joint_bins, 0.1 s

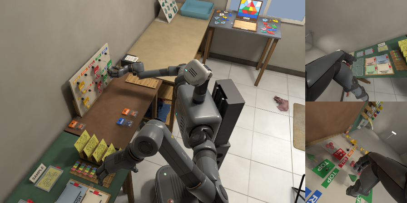R joints -30 63 14 87 6 30 -34, 513 -641 1011, 88 -48 1, 48 88 -5, 54, tips 17 3 123, 26 73 124, 6 74 124, -15 71 121. L joints 57 98 -4 105 98 -103 31, 467 386 1355, 0 0 -100, -100 0 0, 96, tips 17 13 122, 29 -106 123, 6 -107 125, -18 -107 121. Torso joints 652. Base. Camera 414 778 2098, -11 -69 -71, -99 15 1

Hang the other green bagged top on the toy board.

128 128 128 128 128 127 128 104 128 128 128 128 128 128 128 128 128 128 128 128 127 129 129 128 129 128 128 255 128 128 128 128 128 128 128 128 128 128 128 128 128 128 128 128
